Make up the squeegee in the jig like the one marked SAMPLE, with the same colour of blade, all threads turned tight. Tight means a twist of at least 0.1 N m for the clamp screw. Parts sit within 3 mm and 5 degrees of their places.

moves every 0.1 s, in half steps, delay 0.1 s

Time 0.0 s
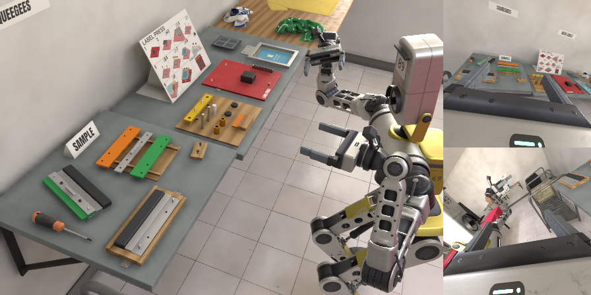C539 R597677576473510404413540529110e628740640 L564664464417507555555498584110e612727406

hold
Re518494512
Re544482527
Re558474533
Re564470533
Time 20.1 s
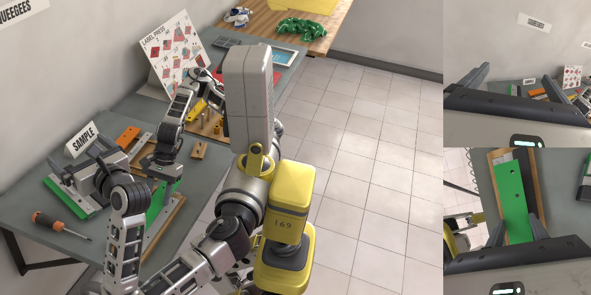C539 R462737468485592463408500538049e487683559 L425652429432507573573498568110e457715362

R512508450e478488454
R510512467e486492467
R504516483
R501518494
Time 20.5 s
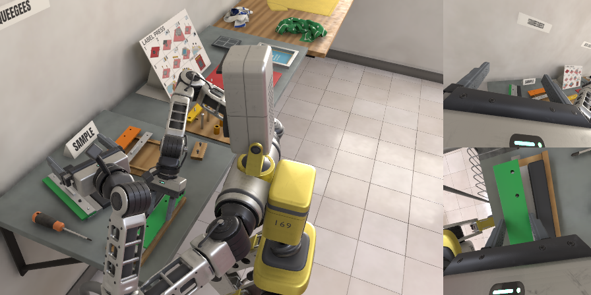C539 R464739457484591462408500539049e482681549 L425652429432507573573498568110e457715362

R502516498
R502512500
R500510500
R500512500
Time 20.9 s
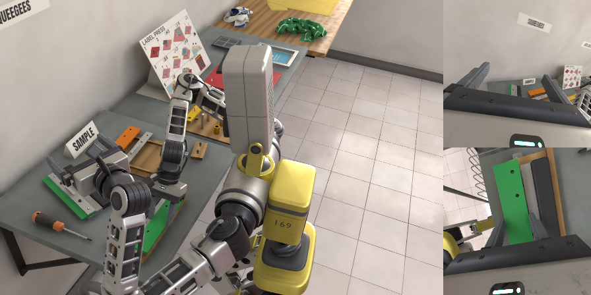C539 R465743456484591462408500539049e481683548 L425652429432507573573498568110e457715362

R500516500
R500516500
R500510500
hold
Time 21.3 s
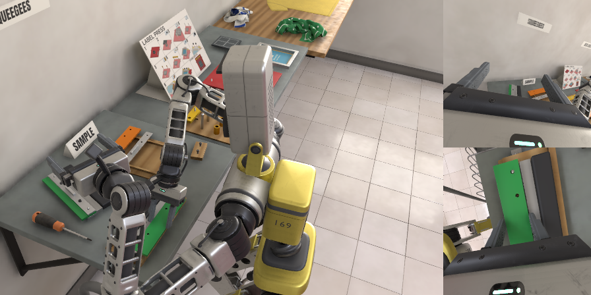C539 R464746456484591462408500539049e480685548 L425652429432507573573498568110e457715362

hold
R502502500502500498511
hold
hold
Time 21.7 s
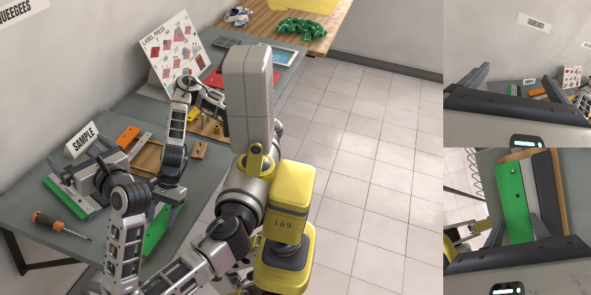C539 R465746456484591463408500539060e480685547 L425652429432507573573498568110e457715362

hold
R497492506
R492474517
R486456532
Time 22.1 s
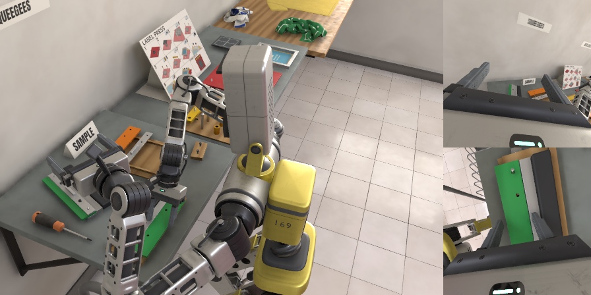C539 R464745457484591463408500539060e480684548 L425652429432507573573498568110e457715362

R482444549
R476452565498500500497
R468474582498498500500
R463490593498498500496
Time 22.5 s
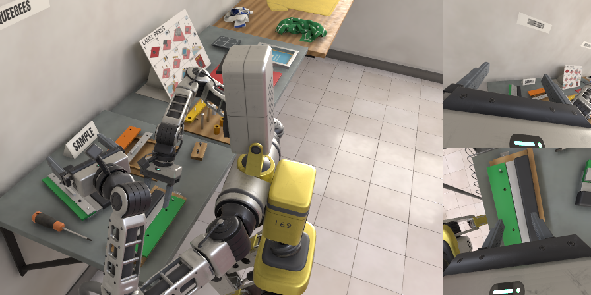C539 R460734469484591462408500539057e487682558 L425652429432507573573498568110e457715362

R463498597498498500500
R463500597
R463500595500498502500e548518547
R461500595498498502495e545512537
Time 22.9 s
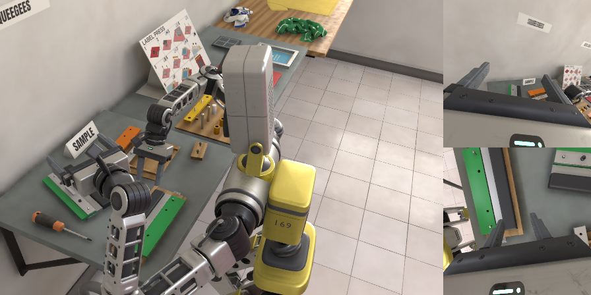C539 R451734491484590460407500538054e498688572 L425652429432507573573498568110e457715362

R463500597498498500500e540516531
R463500597498498500497
R463500595
R461500595500498502500
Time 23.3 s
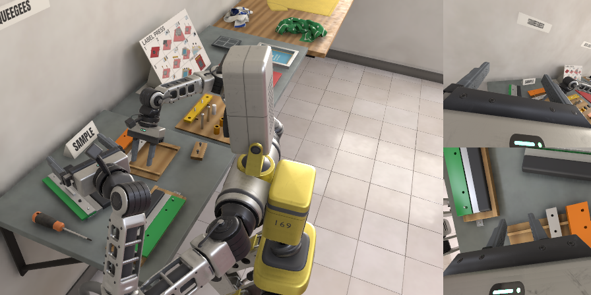C539 R443733512484590458407500536046e507692579 L425652429432507573573498568110e457715362

R461500595500496502500
R465500591498498500495
R470500582
R474500568500498502500
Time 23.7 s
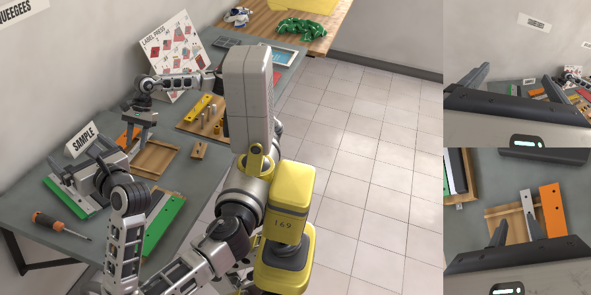C539 R435733533485589457406501535041e510695582 L425652429432507573573498568110e457715362

R481500547
R489500527
R495500511
hold
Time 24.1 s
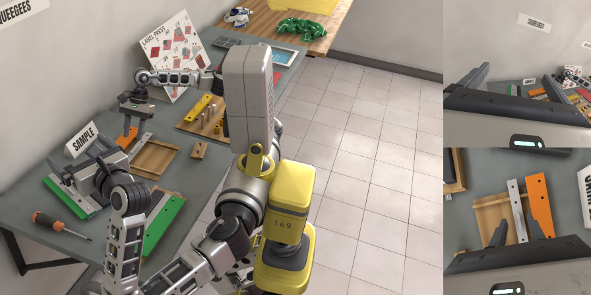C539 R432733542484589457406500534041e510696582 L425652429432507573573498568110e457715362

hold
hold
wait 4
R500516500500500500493
R500532502500500500486
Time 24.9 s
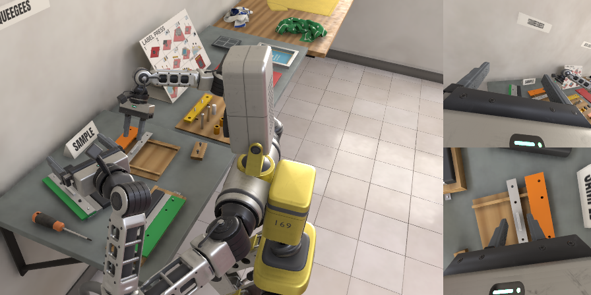C539 R432733542484589457406500534041e510696582 L425652429432507573573498568110e457715362

R502540502
R502540500
R500532500
R500524500
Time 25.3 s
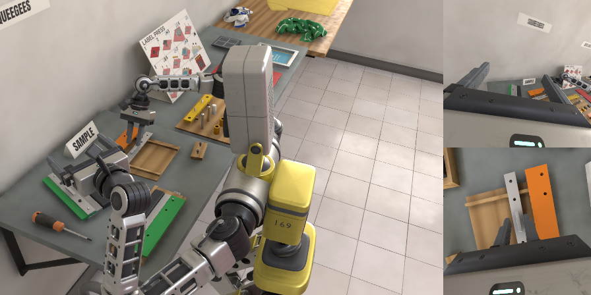C539 R432741542484589457406500534027e511699582 L425652429432507573573498568110e457715362

R500520500e504500502
R500518500
R500510500
hold
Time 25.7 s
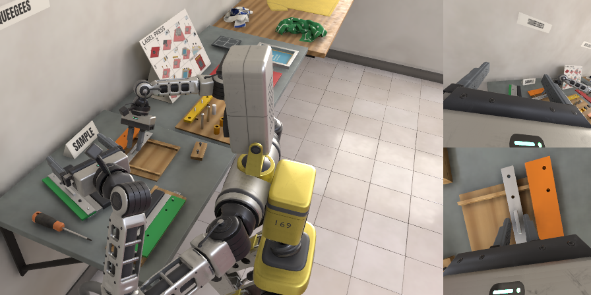C539 R432746542484589457406500534027e511700582 L425652429432507573573498568110e457715362

hold
R500500500500500498473
hold
R500500500
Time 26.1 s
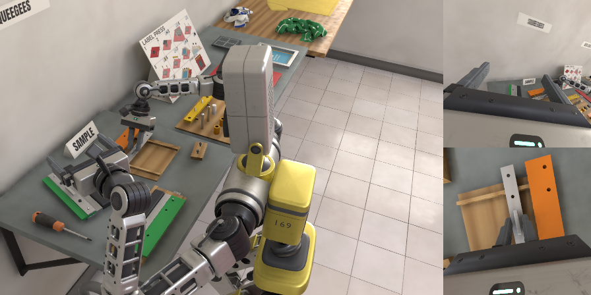C539 R432747542485589457406500534008e511700582 L425652429432507573573498568110e457715362

hold
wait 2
R503482494
R505462487
R508448479
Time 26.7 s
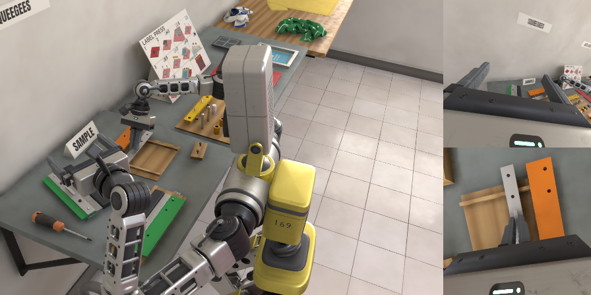C539 R432744541485589457406500534007e511700582 L425652429432507573573498568110e457715362

R512448466
R518460447500502500500
R526476428
R530488416498502500500
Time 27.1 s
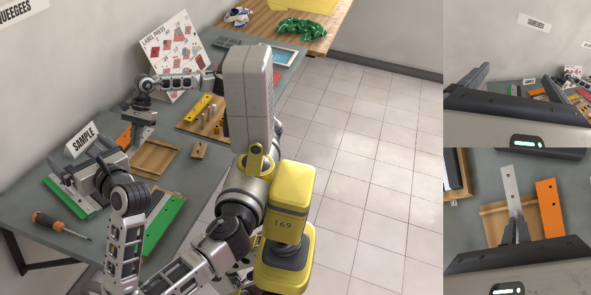C539 R436735532485589457406500535007e511696582 L425652429432507573573498568110e457715362

R531494410498502500500
R533494407500502500500e485486490
R533494407500502500500e480482486
R535496407498502500500e476480481
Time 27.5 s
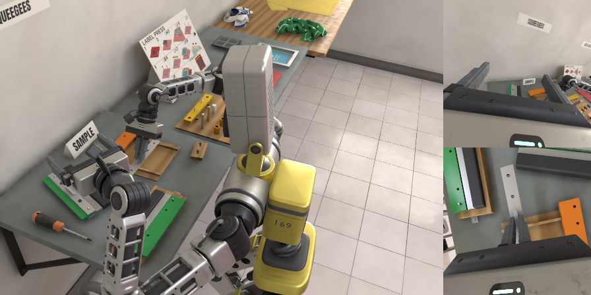C539 R443733512484589458407500536007e508693580 L425652429432507573573498568110e457715362

R533496409
R533494407500502500500
R533494407500504500500
R530496418
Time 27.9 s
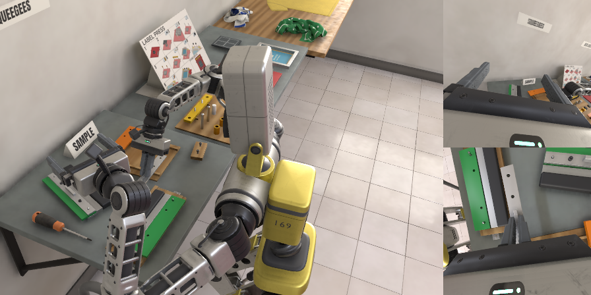C539 R450732491483589458407500538007e501689575 L425652429432507573573498568110e457715362

R526496430
R520498447
R514498464500502500500
R506498481
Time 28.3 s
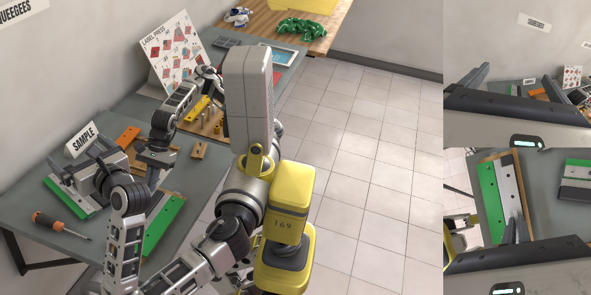C539 R456732477482589458408500539007e494685567 L425652429432507573573498568110e457715362

hold
hold
hold
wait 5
R508504481
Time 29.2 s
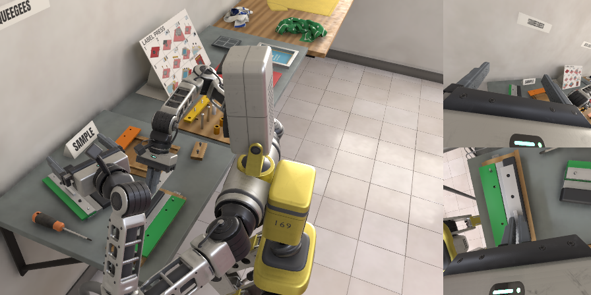C539 R456732475482589458408500540007e492684566 L425652429432507573573498568110e457715362

R515510460
R520516445
R521518441
R520518447e473492457
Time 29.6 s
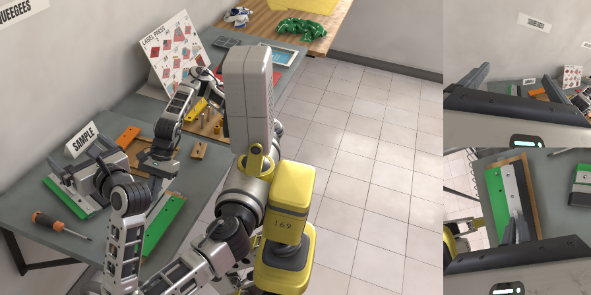C539 R458734468482589458408500540007e488683560 L425652429432507573573498568110e457715362

R517516456e480490466
R511516471
R506516485
R503516496
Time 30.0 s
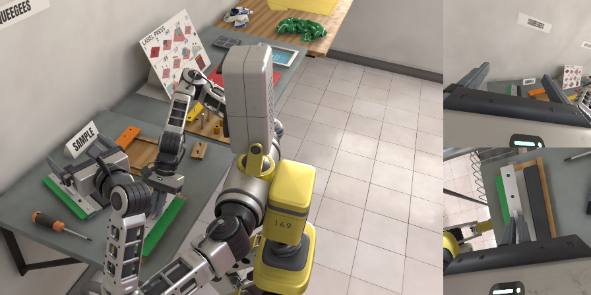C539 R462738458482589458408500540007e483682552 L425652429432507573573498568110e457715362

R500516500
R500514500
R500512500
R500512500
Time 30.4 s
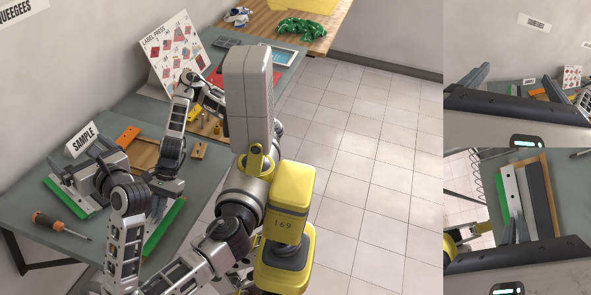C539 R462741457482589458408500540007e482684551 L425652429432507573573498568110e457715362

R500512500
R500506500
hold
hold
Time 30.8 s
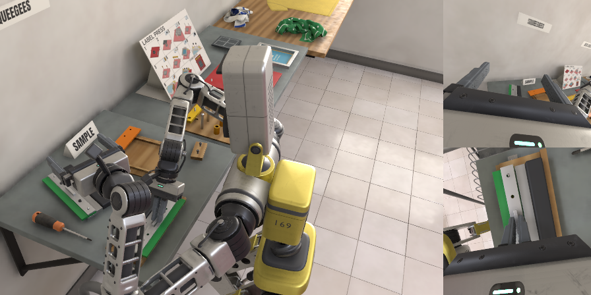C539 R462743457482589458408500539007e482685551 L425652429432507573573498568110e457715362

R500500500500500500517
hold
hold
hold
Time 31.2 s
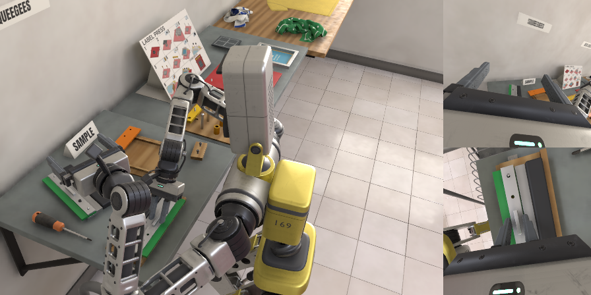C539 R462743457482589458408500539024e482685551 L425652429432507573573498568110e457715362

R503492506500496500500
R506476515502488502500
R512462533506478503500
R518452550510468503500
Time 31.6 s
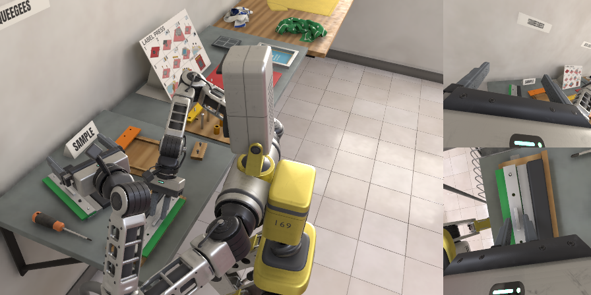C539 R463740460484589458406499533024e483684553 L425652429432507573573498568110e457715362

R522460568513460505500
R528484585515454506500
R532502595517452506500
R532508597517450506500
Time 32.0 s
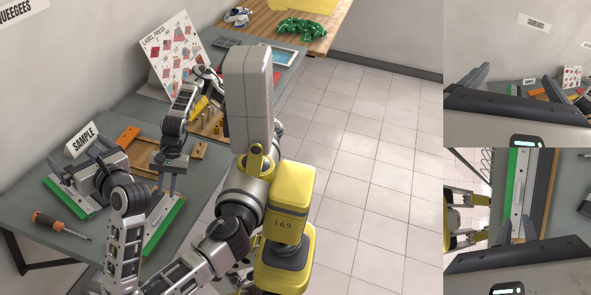C539 R469734476492593463400492502024e491683564 L425652429432507573573498568110e457715362

R532508599517452506503e559514555
R532510599517452504500e561514551
R532510599517452504500e564516549
R530510599517452506500e568516544
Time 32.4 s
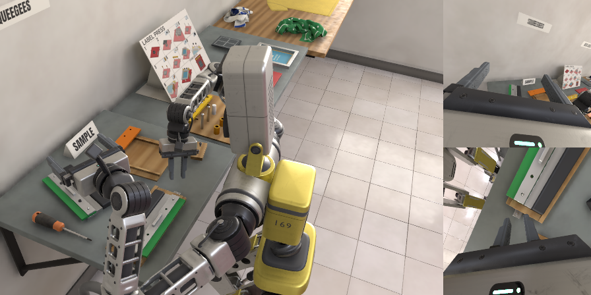C539 R476735498500596473407490465027e504687577 L425652429432507573573498568110e457715362

R530510599517452506500e571514540
R530510601517452504500
R528508601517452506503
R528508599517452506500
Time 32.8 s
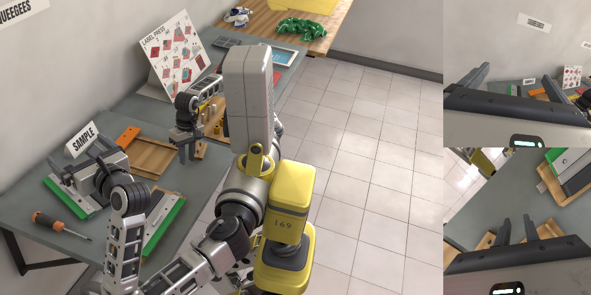C539 R482737520502599485427492433027e521691586 L425652429432507573573498568110e457715362

R528508595517456504500
R524508586515460504500
R518506568513468505500
R514504549510478503500
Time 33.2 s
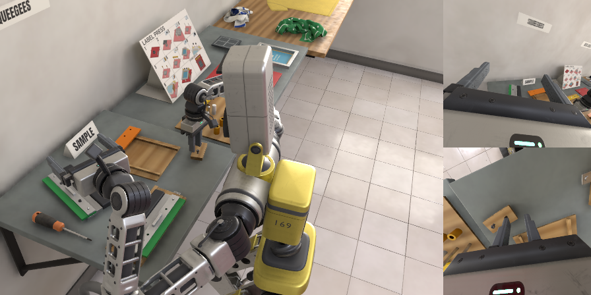C539 R488739540501600496452497412030e538696590 L425652429432507573573498568110e457715362

R508504529506486501500
hold
R500500502
hold
